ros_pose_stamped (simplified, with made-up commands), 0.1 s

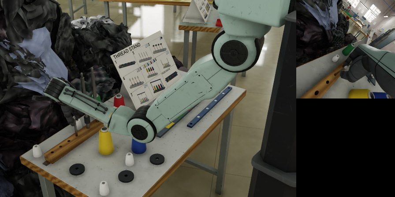R 726 107 880, 4 -6 -100, 51 -86 7, 9, tips 19 36 148, 21 76 150, 8 52 90, -13 49 79. Camera -336 761 1695, 60 -62 -51, -72 -69 -1
pose: {position: {x: 0.7260, y: 0.1070, z: 0.8800}, orientation: {x: 0.964, y: 0.264, z: 0.010, w: 0.036}}
gripper: {position: 0.0089}
thumb: {thumb_x: 0.0193, thumb_y: 0.0362, thumb_z: 0.1484}
index: {index_x: 0.0211, index_y: 0.0760, index_z: 0.1503}
middle: {middle_x: 0.0080, middle_y: 0.0524, middle_z: 0.0895}
ring: {ring_x: -0.0133, ring_y: 0.0486, ring_z: 0.0792}

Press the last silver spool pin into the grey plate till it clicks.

pose: {position: {x: 0.7258, y: 0.1070, z: 0.8793}, orientation: {x: 0.964, y: 0.264, z: 0.011, w: 0.036}}
thumb: {thumb_x: 0.0191, thumb_y: 0.0359, thumb_z: 0.1491}
index: {index_x: 0.0210, index_y: 0.0762, index_z: 0.1503}
middle: {middle_x: 0.0080, middle_y: 0.0525, middle_z: 0.0897}
ring: {ring_x: -0.0133, ring_y: 0.0489, ring_z: 0.0786}
